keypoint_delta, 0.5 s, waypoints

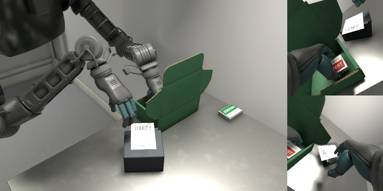R -67 494 564, 0 100 0, 73 0 -69, 65, tips 15 7 125, 21 87 126, 4 87 125, -12 87 122. L 54 599 697, 0 100 -1, -62 1 79, 52, tips 15 -13 125, 21 -80 125, 4 -80 125, -12 -80 122. Camera 630, 0 60 80, 100 0 0

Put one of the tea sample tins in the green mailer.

R500500500497500503503500497t500500500i500500500m500500500r500500500 L500512500495500506505500494t500505500i500496500m500496500r500495500
